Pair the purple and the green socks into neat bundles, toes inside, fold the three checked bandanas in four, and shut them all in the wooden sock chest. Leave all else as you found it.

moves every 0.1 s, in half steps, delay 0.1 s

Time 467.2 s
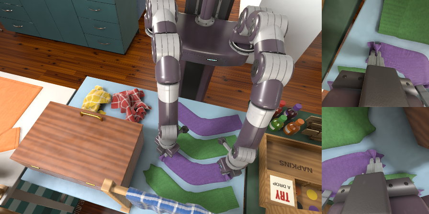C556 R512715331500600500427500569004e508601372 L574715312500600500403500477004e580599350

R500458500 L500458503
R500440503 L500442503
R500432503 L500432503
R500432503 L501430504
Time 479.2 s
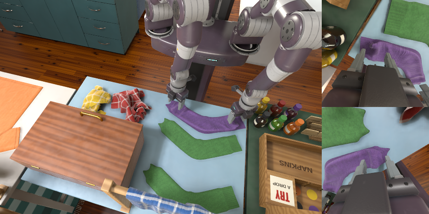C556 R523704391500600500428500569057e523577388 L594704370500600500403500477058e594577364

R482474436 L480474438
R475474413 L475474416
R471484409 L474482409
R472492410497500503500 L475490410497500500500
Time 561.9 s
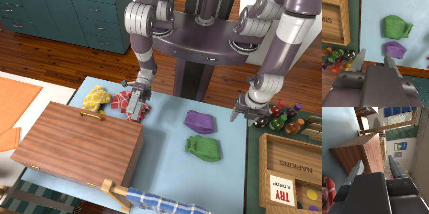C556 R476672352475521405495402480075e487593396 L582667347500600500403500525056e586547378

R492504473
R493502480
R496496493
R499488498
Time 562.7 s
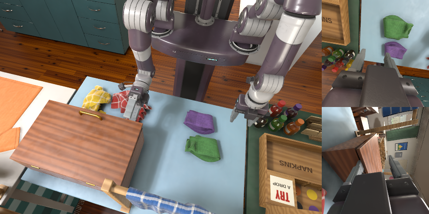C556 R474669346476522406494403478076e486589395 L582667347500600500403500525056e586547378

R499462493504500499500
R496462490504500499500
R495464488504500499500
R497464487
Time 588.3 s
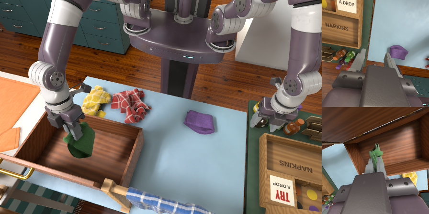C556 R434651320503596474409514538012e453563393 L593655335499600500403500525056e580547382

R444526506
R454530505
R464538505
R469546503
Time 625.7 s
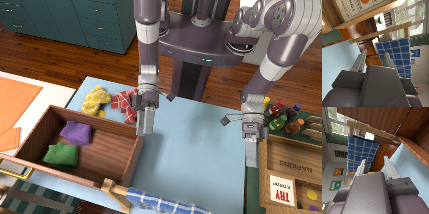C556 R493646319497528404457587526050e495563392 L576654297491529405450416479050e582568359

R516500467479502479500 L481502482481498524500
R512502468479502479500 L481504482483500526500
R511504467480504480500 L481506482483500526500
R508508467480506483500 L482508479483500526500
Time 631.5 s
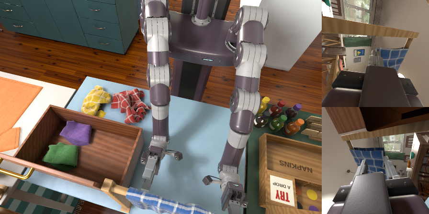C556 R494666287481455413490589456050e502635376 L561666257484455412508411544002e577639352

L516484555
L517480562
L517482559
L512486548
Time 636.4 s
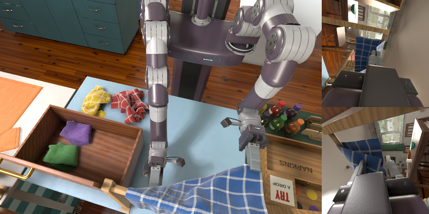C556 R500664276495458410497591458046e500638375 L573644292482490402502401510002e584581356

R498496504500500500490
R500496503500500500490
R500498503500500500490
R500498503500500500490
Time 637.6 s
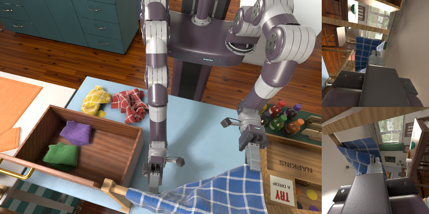C556 R500664276495458409497591458002e500637375 L573644292482490402502401510002e584581356

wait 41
R498494510502498496500 L498498501500500497500
R496490520503498492500 L498498501499498496500
R494482532507496486500 L500496503499496493500
R491476545510492481500 L498496504499496490500
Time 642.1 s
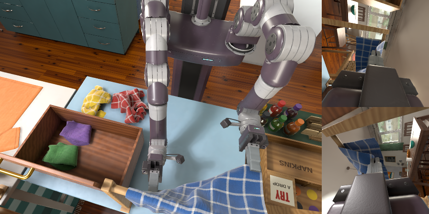C556 R500663279494460409501592460002e500633374 L573644292483490402500401511002e583581356

R492468552511492480500 L498494504499496487500
R493464556513494481500 L500492503499494490500
R498462555514496485500 L500490503502496493500
R502460551515498493500 L500490503502498496500
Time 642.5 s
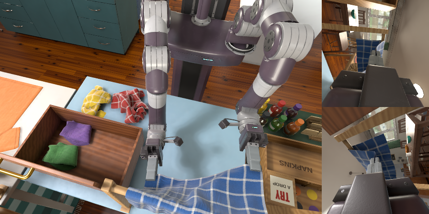C556 R499656291494472404517594471002e500609374 L573643292485491401491401510002e582579357

R505458549515500495500 L501488504503498497500
R505454549514500498500 L501484504506498498500
R507454547514498498500 L501480504506498498500
R508452546516498497500 L501480504506498498500
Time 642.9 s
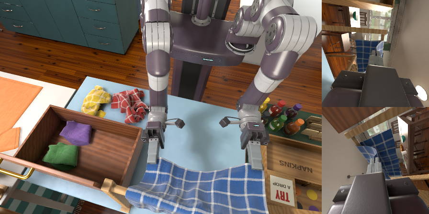C556 R500648299495481402518596481002e501595377 L573640292486494401490401507002e582576358

R508454546517500498500 L501480504506500498500
R508452546517500498500 L501478507509500498500
R508452546519498497500 L504472510513498497500
R510452545520498496500 L503464516515498495500
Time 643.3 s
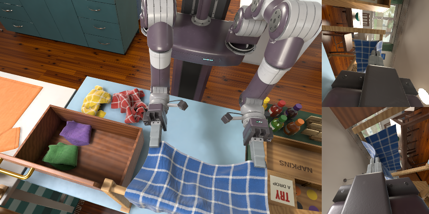C556 R502637310496496400520598495002e502573387 L574635293487501401488401500002e582566363

R510452545520496493500 L504458526517498496500
R511450543520494493500 L508454533519498494500
R510450542522492492500 L510454539519498494500
R510450542523492490500 L511454543519498494500
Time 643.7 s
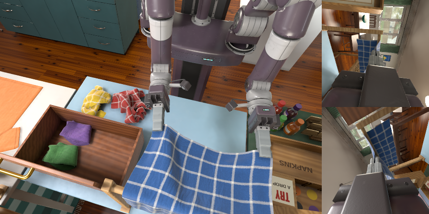C556 R504629318499509400524597509002e502560396 L575628299488513402485402489002e583555372

R511454546526492490500 L512458548522498494500
R512456548526492490500 L512462550523496493500
R513460552527492492500 L515466553524496495500e510448606
R514468556532494494500 L516470558526498493500e512458614
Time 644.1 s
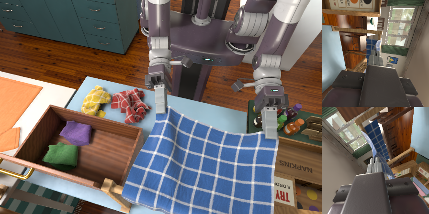C556 R506619328507530405530590530002e499542419 L578619310492531405481406471002e585539396

R517472562533496495500 L517474562529498494500e512466617
R518474564531496497500 L518478564532498494500e511474613
R518480564533496498500 L518482564533498495500
R518484566534496497500 L518484564534498494500
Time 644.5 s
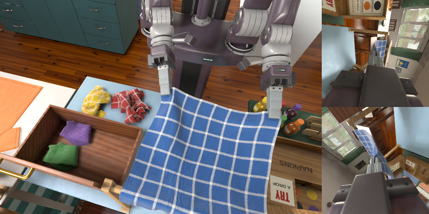C556 R510614341510551414531580551002e498534438 L581614323494551414478415452002e587533420

R520488565536496498500 L517488562533498492500
R517492562534496500500 L517492559533496492500
R519500558534496500500e495490536 L519502555534496494500e501496544
R516510555534498500500e494492524 L518510551536498495500
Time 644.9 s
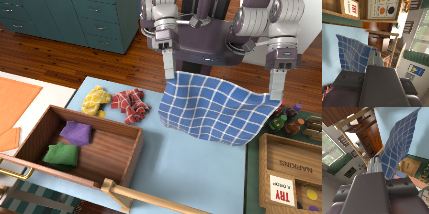C556 R513613355512570429530565570002e496532451 L584613337497570429476430432002e588532435

R515522551535500501500e497496508 L515522548534500497500
R515532548535500501500e499500496 L514534546534500497500
R515542545534498502500e503498482 L514542544533498495500
R513546539531498502500 L513546536530498495500
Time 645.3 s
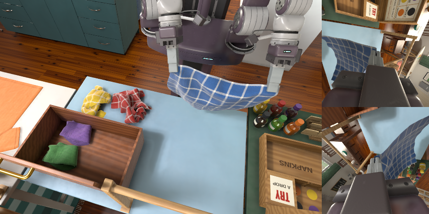C556 R515618364512583446529549582002e496532452 L587618346499584445475446419002e588532436

R508538527523498502500 L508538525521500497500
R506524516514500501500 L505524515514500498500
R502510509507500502500 L502510509
L501502504503500500500
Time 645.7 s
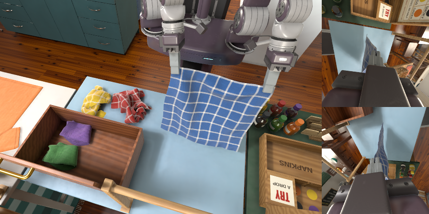C556 R517625369510591459527537589002e497532447 L588625351501591458475459412002e587531431

hold
hold
R500500500
hold
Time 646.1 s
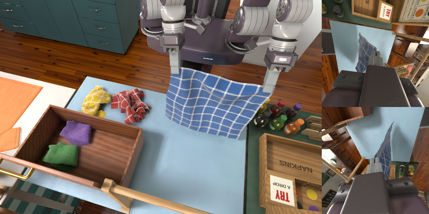C556 R517625369510591459527537589002e497532447 L588625351500591458475459412002e587531431

L499500498
L499502498
hold
hold
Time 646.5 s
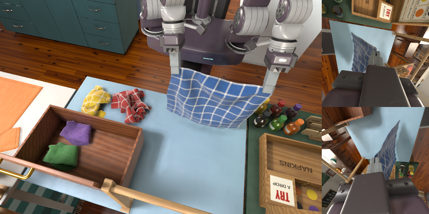C556 R517625369510591459527537589002e497532447 L588625351500591458475459412002e587531431

hold
hold
hold
hold
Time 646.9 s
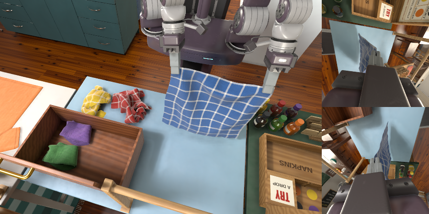C556 R517625369510591459527537589002e497532447 L588625351500591458475459412002e587531431

hold
hold
hold
hold
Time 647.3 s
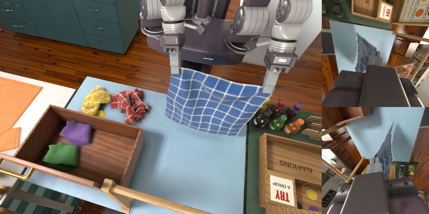C556 R517625369510591459527537589002e497532447 L588625351500591458475459412002e587531431

hold
hold
hold
hold
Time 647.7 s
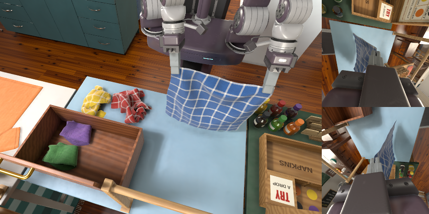C556 R517625369510591459527537589002e497532447 L588625351500591458475459412002e587531431

hold
hold
hold
hold
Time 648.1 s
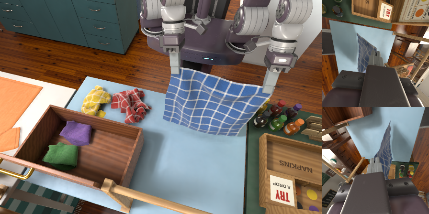C556 R517625369510591459527537589002e497532447 L588625351500591458475459412002e587531431

hold
hold
hold
hold
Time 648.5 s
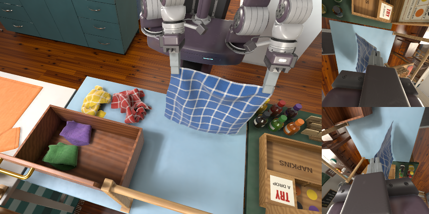C556 R517625369510591459527537589002e497532447 L588625351500591458475459412002e587531431

hold
hold
hold
hold
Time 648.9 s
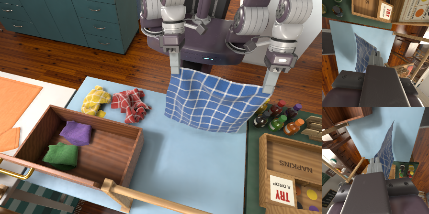C556 R517625369510591459527537589002e497532447 L588625351500591458475459412002e587531431

hold
hold
hold
hold
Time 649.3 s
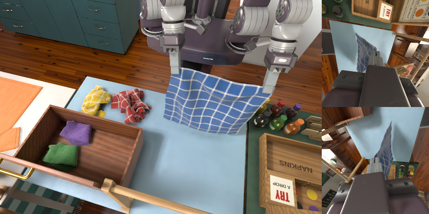C556 R517625369510591459527537589002e497532447 L588625351500591458475459412002e587531431

hold
hold
hold
hold
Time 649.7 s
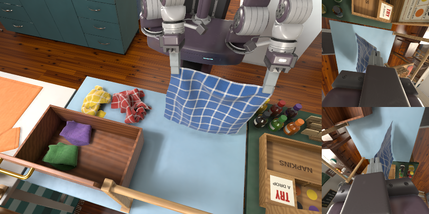C556 R517625369510591459527537589002e497532447 L588625351500591458475459412002e587531431

hold
hold
hold
R497504497502500499500 L499504496
R494510490503500500500 L499510490503500500500
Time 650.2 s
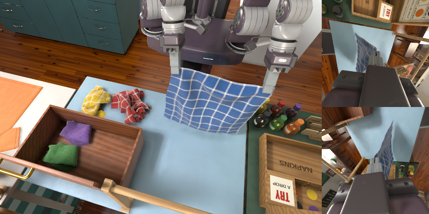C556 R517625369510591459527537589002e497532447 L588625351500591458475459412002e587531431

R489520481505500503500 L497520479506500500500
R486528472507500505500 L497528469506500500500
R485536468507500505500 L494534463506500500500
R487538466507500505500 L493536464508500501500
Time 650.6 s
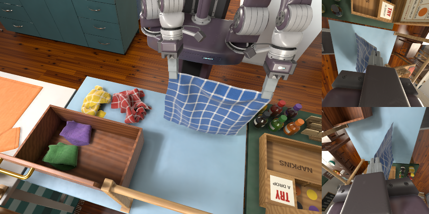C556 R515630365508592463526534590002e499533437 L588630346500592462475463411002e588531418

R487538466505502503500 L490538467508500501500
R490538467505502503500 L490538467506500500500
R491538468505500503500 L490538467504500502500
R491538468504500502500 L491536468504500502500
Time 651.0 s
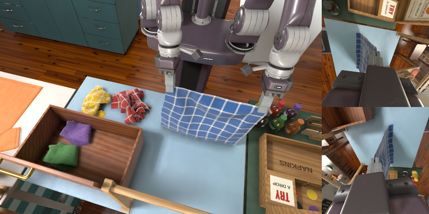C556 R513637358506594467526531591002e500535427 L586638339500594467475468409002e587533407

R490538467504500502500 L490536467504500502500
R488536465504500502500 L490536467503500500500
R488536465504500502500 L488536465503500500500
R490534467 L488534465503502500500
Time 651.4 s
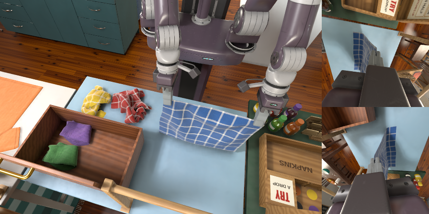C556 R511647349504596471526527593002e501542412 L584647330499596470475471407002e586539391

R490534467501500502500 L488534465503500500500
R488534465503500503500 L491532465503500500500
R488534465 L490532464503500500500
R488532465501500502500 L490532464
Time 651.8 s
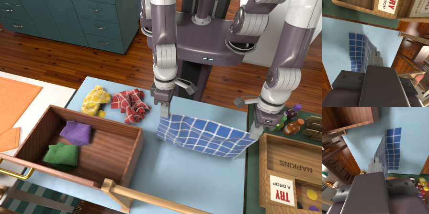C556 R508655341503596474525525593002e501548402 L582655322499596473475474407002e585546380

R488532462 L488532462501500502500
R487532461 L488532462
R487532461 L487530461
R488530462 L487530461
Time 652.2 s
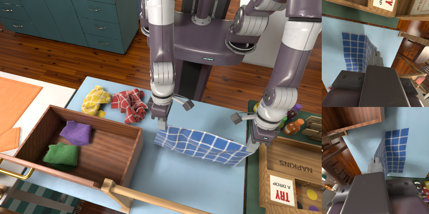C556 R506662333502597475525524594002e500556394 L580663314498597475476475406002e584553371

R488530462498500501500 L488530462
R487530461 L488530462
R487528461 L488526462
R488524465 L488524465
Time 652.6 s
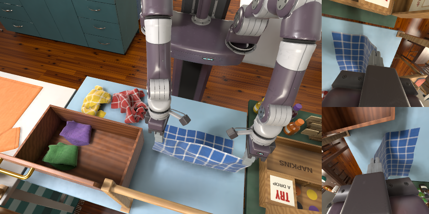C556 R504668325502597475525524594002e500562388 L578669306498597475476475406002e583559366

R492516475 L492516475
R495508485498500501500 L495510485
R496502495
R498500501 L498498501
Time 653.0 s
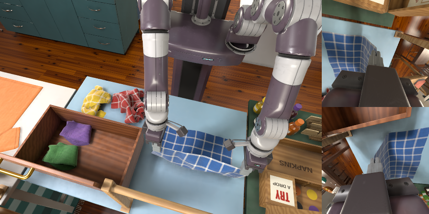C556 R503673319501597474525525594002e499568383 L576673299498597475475475406002e582565361

hold
L498498501
hold
hold
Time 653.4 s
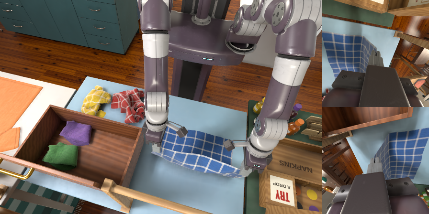C556 R502673319501597474525525594002e499568383 L576673299498597474475475406002e582565361

hold
hold
hold
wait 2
R499500508 L501500507
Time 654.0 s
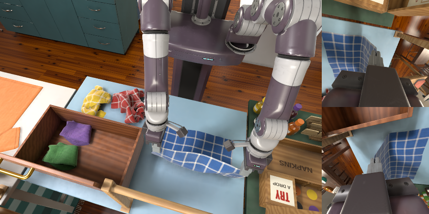C556 R502673319501597474525525594002e499568383 L576673299498597474475475406002e582565361

R500502516 L502502514498500501500
R500508527497500500500 L504506526496500501500
R502512536494500500500 L507510536494500500500
R503516543493500498500 L510516542494500500500
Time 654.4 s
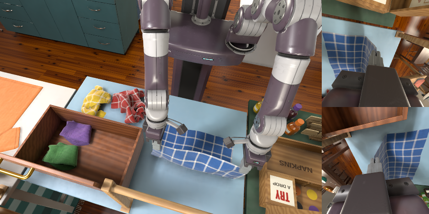C556 R503675323501596472525526593002e499566385 L577675304498596472476472407002e582563362

R503516543493500498500 L510518542494500500500
R503520543493500501500 L509520540494500500500
R504524541493500501500 L509522540493500501500
R506524540493500498500 L509524540493500501500
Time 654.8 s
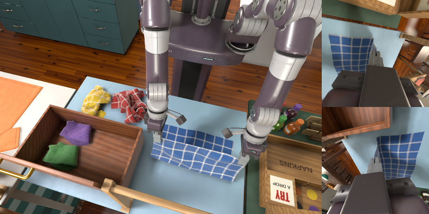C556 R503679332502594467525532592002e500565387 L579680312498594467476468409002e583563364

R506526540493500498500 L507526539493500501500
R504526539493500498500 L506526537493500501500
R506528537493500498500 L507526536492500499500
R507530539493500498500 L507526536492500499500
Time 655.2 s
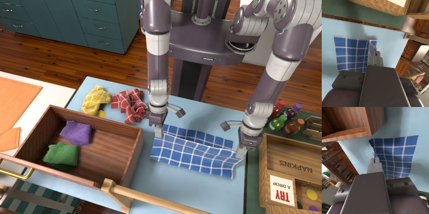C556 R504684339503593463526535590002e500566388 L581685319497593463476463410002e583565364

R507530539492500499500 L509528537493500501500
R507530536492500499500 L507530536493500501500
R506530534493500501500 L507530536493500501500
R508532533491500502500 L508530533490500501500
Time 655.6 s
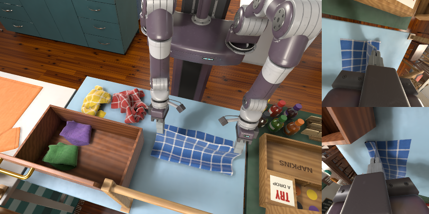C556 R506692347503590457526541588002e502572386 L583692327497590457476458413002e585571362

R508532533490502504500 L506530532491500502500
R506532532490502504500 L506532532491500502500
R506532532491502505500 L506534532491502505500
R505534530491502508500 L508534530491502505500
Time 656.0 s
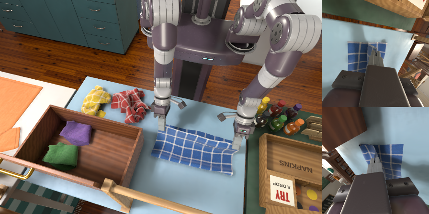C556 R507699354500587451526548584002e506579385 L584699334495587451476452416002e587579359

R506534529492502509500 L506534529492502507500
R508534527494502511500 L505534527494502508500
R507532526493504514500 L505530524494502508500
R504524520495504512500 L504522517494500508500
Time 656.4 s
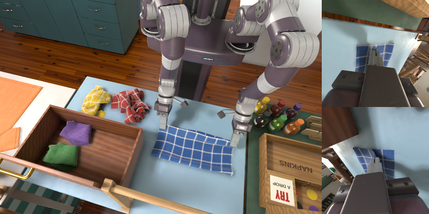C556 R508706359492584446523554581002e514589384 L585707339490584447478446419002e592589357

R502514511497502508500 L503514513497500505500
R500504506
R498500504
L497498503
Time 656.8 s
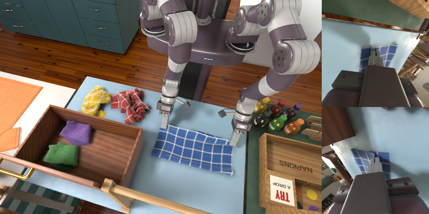C556 R508708360488583445521556580002e518592384 L586709340488583446479445419002e594593357

hold
hold
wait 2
L500496503
hold
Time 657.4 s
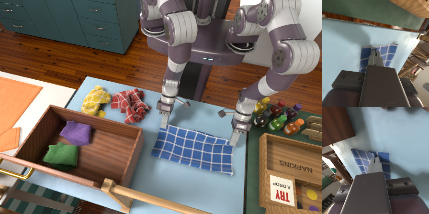C556 R508708361488583445521556580002e518592384 L586709340488583446479445419002e594593357

L500498503
hold
hold
R500504506 L498502504
R501508510 L501506507
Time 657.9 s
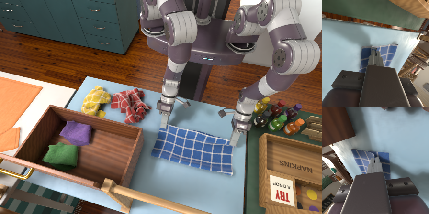C556 R508709361488583445521556580002e518592384 L586709341488583446479445419002e594593357

R502512514 L501512510
R503514516 L502514511
R503514516 L502512509
R502510514 L501510507
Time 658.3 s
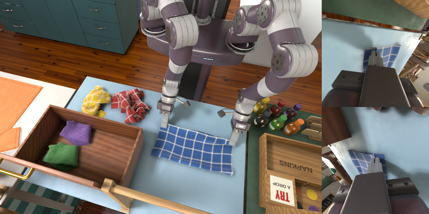C556 R509712363488583445521556580002e520596385 L586712342488583446479445419002e595596356

hold
hold
R498500501
hold
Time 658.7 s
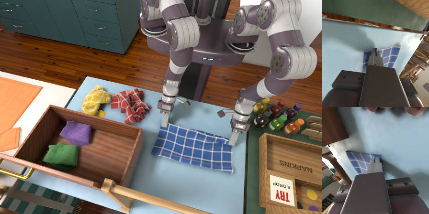C556 R509713364488583445521556580002e520597385 L586713343488583446479445419002e595597356

hold
R498498501500500500514 L500498503498500501514
hold
R500500506
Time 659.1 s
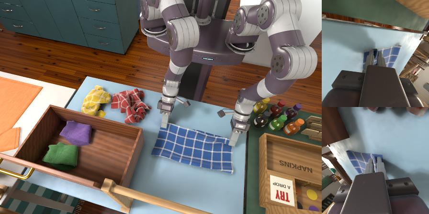C556 R509712364488583445521556580015e520596385 L587713343487583446479444420016e596598356

hold
R498500504 L498496501
R500498506 L500494503
R499494508 L501492507
R502490514 L502488514
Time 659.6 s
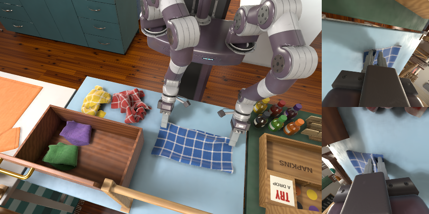C556 R509712364488583445521556580016e520596385 L587712343487583446479444420016e596597357

R504486520 L504484520
R507482523 L505482524
R505480524 L505480524
R506480522 L504478520
